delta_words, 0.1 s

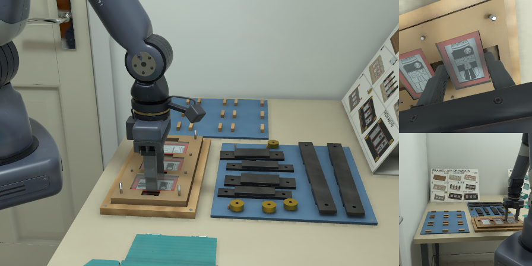R -89 446 832, -1 100 0, -11 0 -99, 55. Base. Camera 480, -1 40 92, 100 2 0

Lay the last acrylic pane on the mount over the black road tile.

R left 1 down 4 close 4 B500500500
